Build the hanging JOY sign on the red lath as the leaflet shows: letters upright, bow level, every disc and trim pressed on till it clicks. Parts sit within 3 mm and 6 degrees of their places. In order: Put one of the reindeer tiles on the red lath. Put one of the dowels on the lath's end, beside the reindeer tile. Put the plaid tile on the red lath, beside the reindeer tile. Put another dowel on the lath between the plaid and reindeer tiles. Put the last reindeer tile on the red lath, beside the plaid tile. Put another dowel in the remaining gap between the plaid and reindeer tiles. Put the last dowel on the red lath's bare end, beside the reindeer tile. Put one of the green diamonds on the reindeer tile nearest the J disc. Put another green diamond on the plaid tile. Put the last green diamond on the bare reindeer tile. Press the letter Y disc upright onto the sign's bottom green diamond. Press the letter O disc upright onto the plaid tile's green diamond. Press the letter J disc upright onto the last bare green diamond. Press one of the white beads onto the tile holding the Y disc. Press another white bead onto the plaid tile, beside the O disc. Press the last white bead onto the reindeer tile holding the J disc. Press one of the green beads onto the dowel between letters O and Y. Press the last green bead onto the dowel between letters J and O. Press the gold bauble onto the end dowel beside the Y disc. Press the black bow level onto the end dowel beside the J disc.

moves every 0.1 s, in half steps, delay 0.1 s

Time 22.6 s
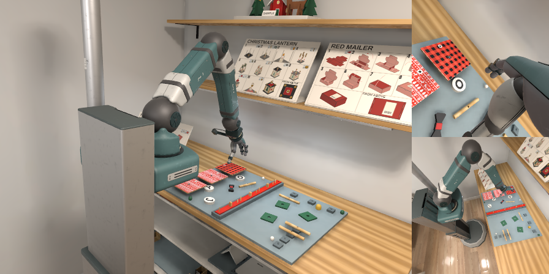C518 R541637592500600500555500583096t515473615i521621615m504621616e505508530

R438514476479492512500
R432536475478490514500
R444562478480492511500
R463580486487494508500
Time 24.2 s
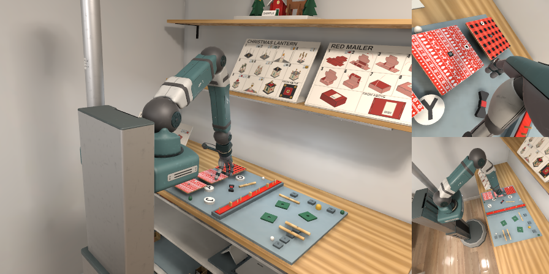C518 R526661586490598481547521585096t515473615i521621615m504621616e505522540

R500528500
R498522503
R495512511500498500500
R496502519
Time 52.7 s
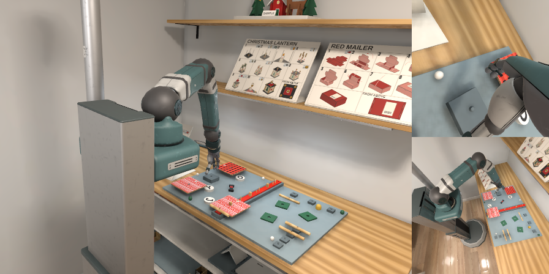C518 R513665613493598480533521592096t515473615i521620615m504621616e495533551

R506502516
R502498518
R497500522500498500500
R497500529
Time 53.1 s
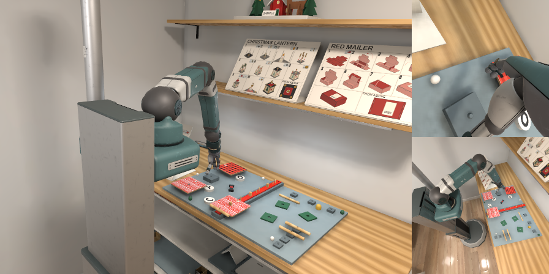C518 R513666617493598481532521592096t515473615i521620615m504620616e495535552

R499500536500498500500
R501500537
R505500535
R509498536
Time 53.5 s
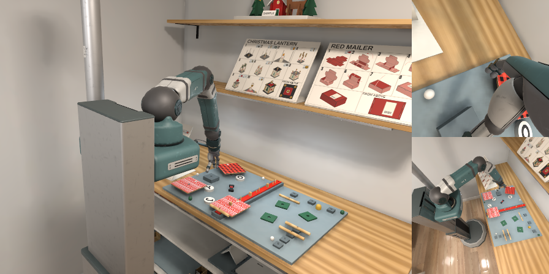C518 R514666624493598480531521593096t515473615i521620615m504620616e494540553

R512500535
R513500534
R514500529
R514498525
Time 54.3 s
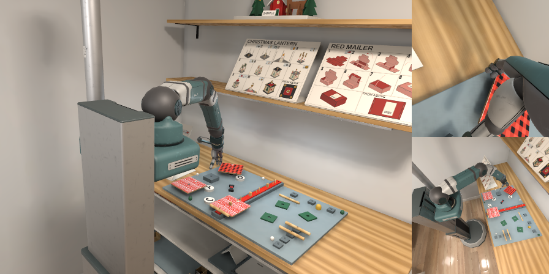C518 R519665634493598480532521593096t515473615i521620615m504621616e495550553

R511500508
R513500509500502500500
R511500508
hold
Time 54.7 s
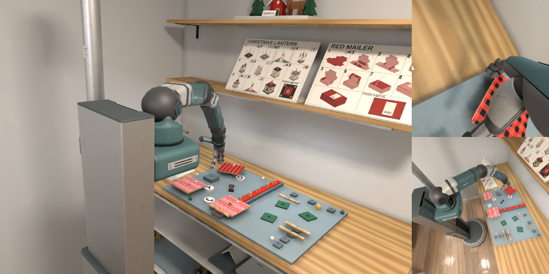C518 R521666636493598480533521592096t515473615i521620615m504621616e496554553

R499496502
R493490503
R492474504500498500500
R494456501
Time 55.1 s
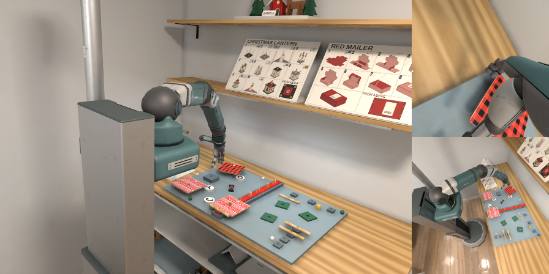C518 R520663637493598480532521592096t515473615i521620615m504621616e495552553

R517450500507502497500
R553462498516506494500
R583486497524510490500
R593514496525510488500
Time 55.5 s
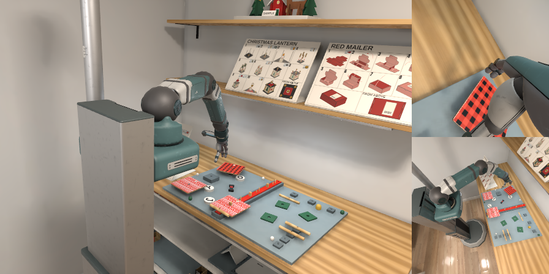C518 R529656637497599490536510593096t515473615i521620615m504621616e499544552

R576524497520508489500
R538516497512504494500
hold
hold
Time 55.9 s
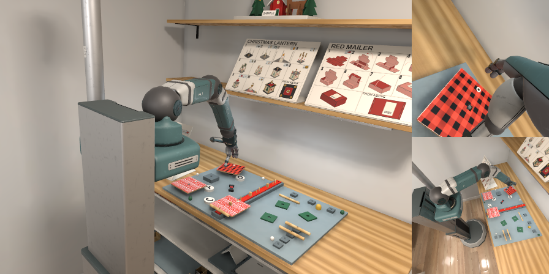C518 R539659637501600500540499592096t515473615i521620615m504621616e503547550

hold
R503502500
R496514502
R483534507500498500500
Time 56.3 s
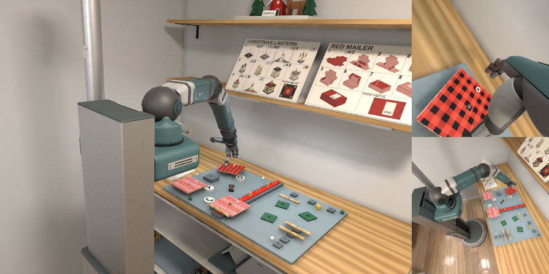C518 R539660637501600500540499592096t515473615i521620615m504621616e503548550

R480546508500496500500
R488540506
R496530502
R498524499
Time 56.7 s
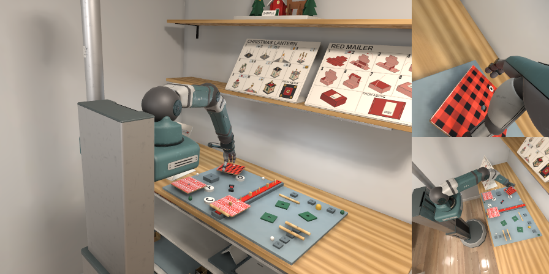C518 R536668639501600500539500592096t515473615i521620615m504621616e502556551

R498520499
hold
hold
hold
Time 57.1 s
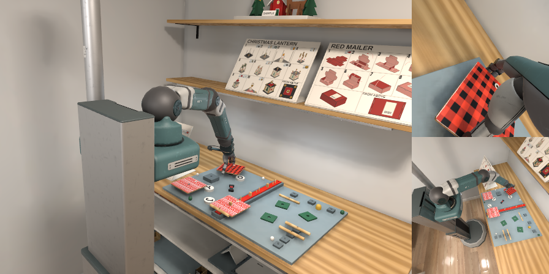C518 R536671639501600500538500592096t515473615i521620615m504621616e502559551

Rt500503502i500495504m500496504
Rt500506503
Rt500505503i500494504m500495504
Rt500502500i500498500m500500499
Rt500506503i500495502m500499499
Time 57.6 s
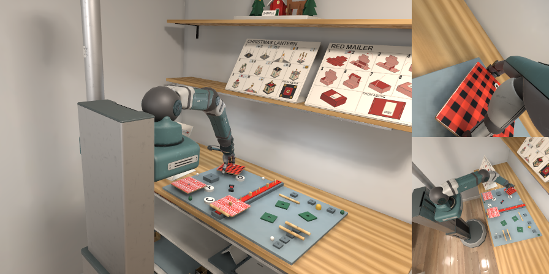C518 R536671638501600500539499592096t516475616i521617618m504616619e502559551

Rt500511504i500492503m500498499
Ri500492503
Rt500512505i500490504m500496502
R502500501t500510504
Rm500498501
Rt501510504
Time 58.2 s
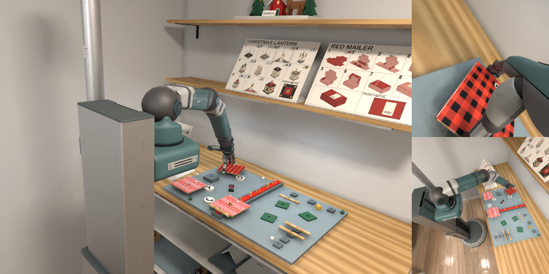C518 R536670639501600500539499592096t515478617i522615618m504613620e502559550

Ri499490504
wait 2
R500492500
R501482498
R501468496
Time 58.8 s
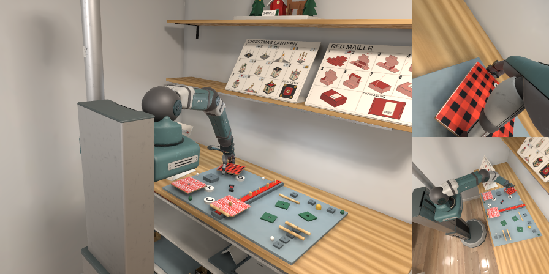C518 R536670639501600500539499592096t515478618i521615618m504613620e502557551

R505460486500502500500
R512458448500506500500
R522464406499510502500
R529474379499514502500
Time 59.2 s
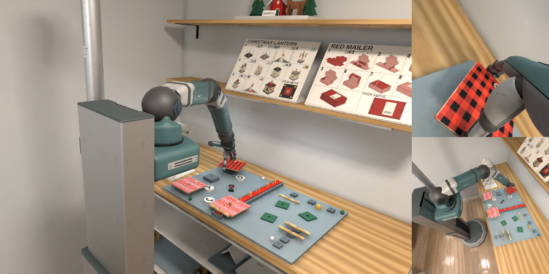C518 R538662632502600500541499591096t516478618i521615618m504613620e504541549

R531484372500514500500
R530492372500516500500
R530494372497516500500
R532498371497518500500
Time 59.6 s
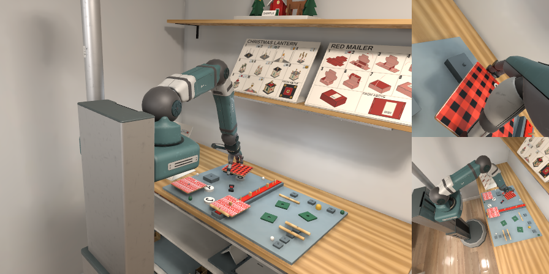C518 R543659606502600501551498586096t516478618i521615618m504613620e511527543

R534500370497518500500
R534504370499520502500
R531508375500522500500
R527518392500518500500t500509503i499490504
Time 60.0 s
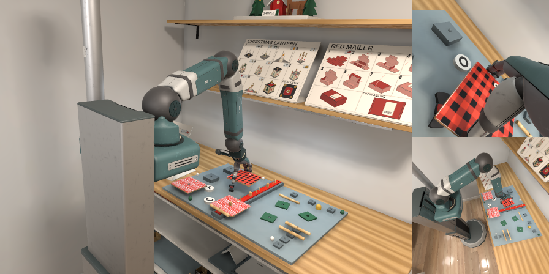C518 R549659580501600500562499579096t516478618i521615618m504613620e519522534

R521528417498514499500
R514522451497508500500
hold
hold
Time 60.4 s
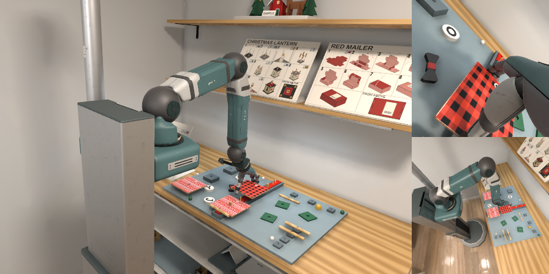C518 R553663566501600500568499573096t516479618i521616618m504613620e524524531

R501500498
hold
hold
R501502498t500507502i499489504m500498501
R501504498
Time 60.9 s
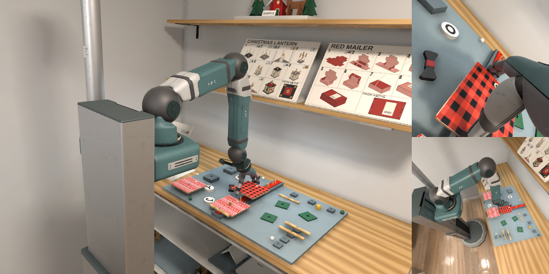C518 R553663566501600500568499573096t516479618i521616618m504613620e524524531

R501508498
R501510498
R500510500
R502510501
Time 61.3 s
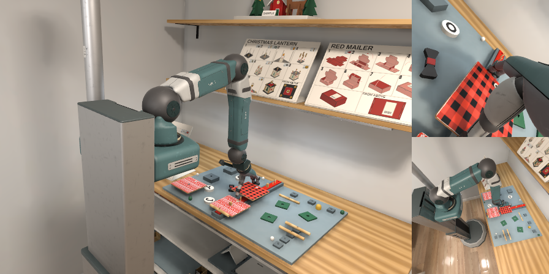C518 R553665566501600499568499573096t516480618i521616618m504613621e525526531

R502510501
R500510500t498506502i500489504
hold
hold
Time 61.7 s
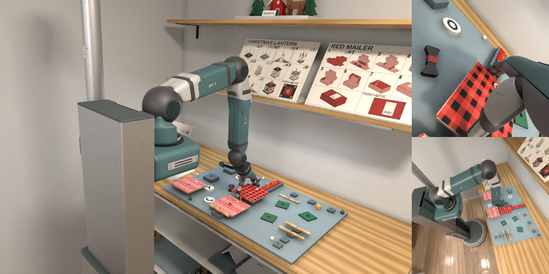C518 R553667566501600500568499573096t516480618i521616618m504613621e525528532

hold
R501498498t499503501i500494502m500499500
R501496498t501500500i499500500m499500500
R500494500t500498499i500502499m500502499
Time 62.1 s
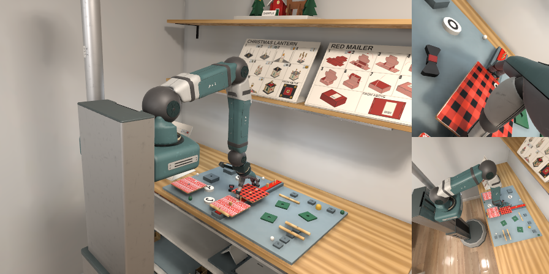C518 R553667566502600500568499573096t515479618i521617618m504613620e525527532

Rt501496497i500504497m500504497
Rt505495497m500505496
Rt499497498
Rt498498498m500503498
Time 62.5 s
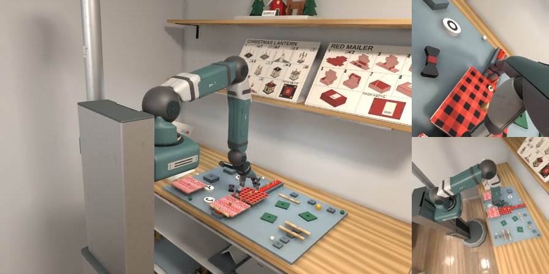C518 R553666566501600500568499573096t518474615i521620615m504618617e525527532

Rt497499499m500502499
Rt499498499m500502500
R500498500
R500478500m500501500
R501454498
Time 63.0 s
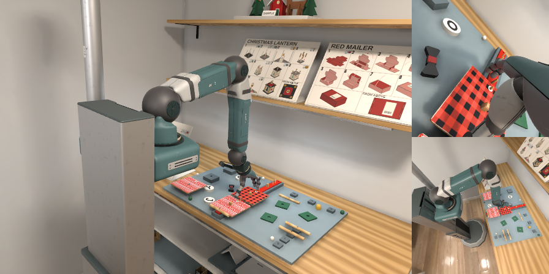C518 R553665566501600500568499573096t515473614i521621615m504621616e524525531

R501440498
R498444499
R500466500
R502486501
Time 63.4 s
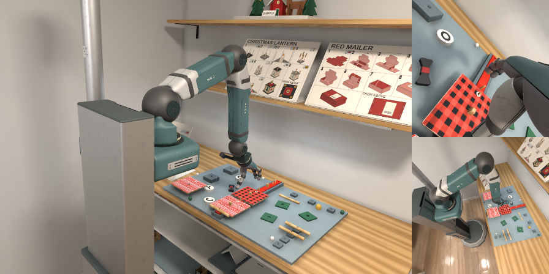C518 R553654566502600500568499573096t515473614i521621615m504621616e522516529

hold
R500500500
hold
Rt500501501i499498502m500493502
Rt500505504i497494505m500467502
Rt501510507i495488508m501434482
